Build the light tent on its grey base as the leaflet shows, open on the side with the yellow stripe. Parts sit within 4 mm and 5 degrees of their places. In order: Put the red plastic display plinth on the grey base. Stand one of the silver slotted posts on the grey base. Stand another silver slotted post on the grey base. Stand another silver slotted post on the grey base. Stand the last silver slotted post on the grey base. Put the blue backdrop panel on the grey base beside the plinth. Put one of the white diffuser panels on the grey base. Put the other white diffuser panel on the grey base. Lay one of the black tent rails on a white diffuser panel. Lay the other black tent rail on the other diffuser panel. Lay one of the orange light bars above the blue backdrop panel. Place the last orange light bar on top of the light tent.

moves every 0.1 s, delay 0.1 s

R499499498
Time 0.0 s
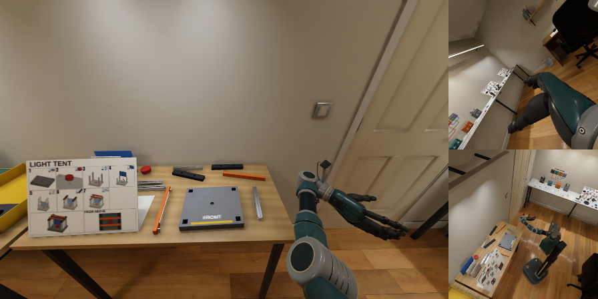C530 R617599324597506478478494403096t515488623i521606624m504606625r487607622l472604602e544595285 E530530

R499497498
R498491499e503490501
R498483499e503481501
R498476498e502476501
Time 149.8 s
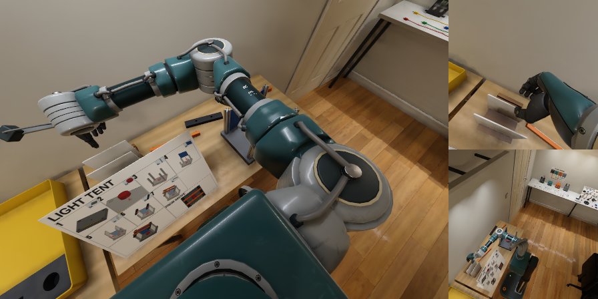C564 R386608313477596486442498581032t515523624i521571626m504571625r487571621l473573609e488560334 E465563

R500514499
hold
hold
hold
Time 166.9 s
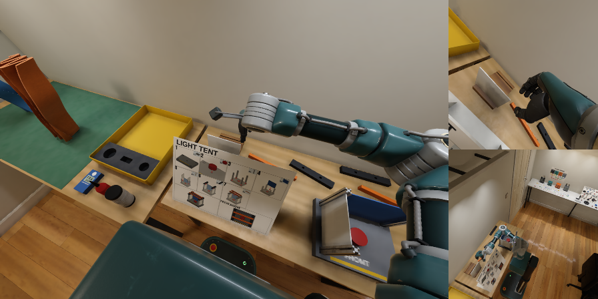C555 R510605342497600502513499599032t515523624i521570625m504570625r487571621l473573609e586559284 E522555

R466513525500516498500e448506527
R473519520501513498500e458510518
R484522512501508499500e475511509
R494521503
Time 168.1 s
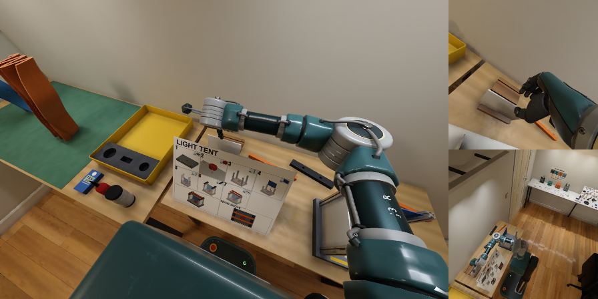C555 R495618354501600503538497593032t515523624i521570625m504570625r487571621l473573609e563565296 E522555

R500522498
R500523499
R499522499
R499520499e498508499
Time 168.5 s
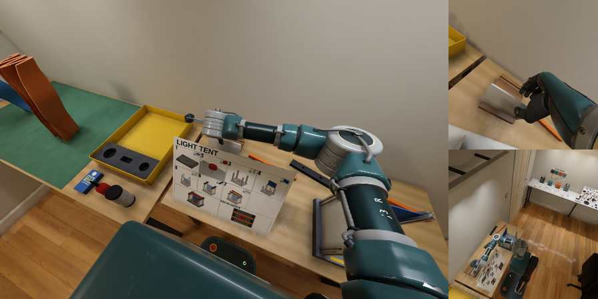C555 R496626354501600504538496593032t515523624i521570625m504570625r487571621l473573609e562571295 E522555

R499517499
R499510499
hold
hold
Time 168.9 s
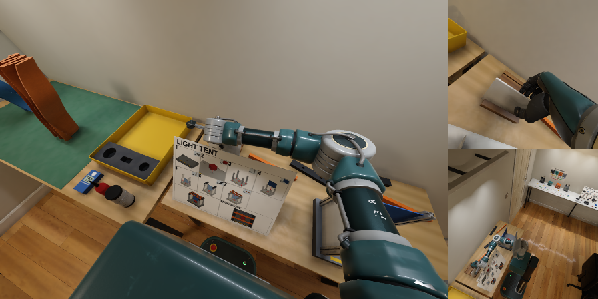C555 R495633354501600503538497593032t515523624i521570625m504570625r487571621l473573609e562574295 E522555

Rt500503500i500497500m500497500r500498500l500497500
Rt500506500i500495500m500495500r500495500l500495500
Ri500495500m500495500
Rt500505500i500495500m500495500r500495500l500495500
Rt500504500i500495500m500495500r500495500l500495500
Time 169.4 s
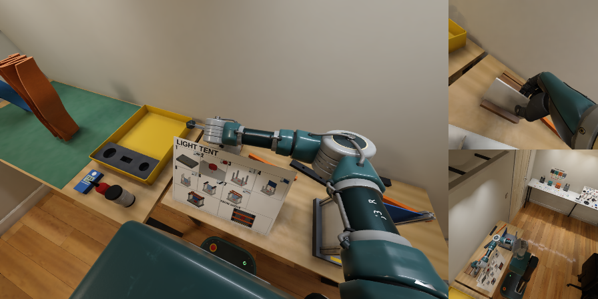C555 R495633354501600504538496593023t515528624i521566625m504566625r487567621l473569609e562574295 E522555

Rt500504500i500495500m500495500r500495500l500495500
Rt500504500i500495500m500494500r500495500l500495500
Rt500504500i500495500m500494500r500495500l500495500
Rt500504500i500495500m500494500r500495500l500495500
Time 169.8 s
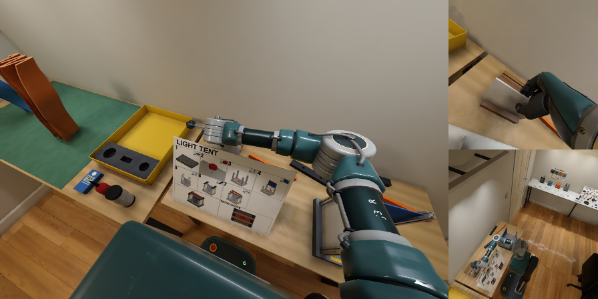C555 R495633354501600504538496593014t515532624i521561625m504561626r487562621l473564609e562574295 E522555

Rt499505500i500494500m500494500r500495500l500495500
Rt499505500i500494500m500495500r500495500l500495500
Rt500505500i500495500m500499500r500495500l500495500
Rt501506498i500497499m500498499r500493500l500493500
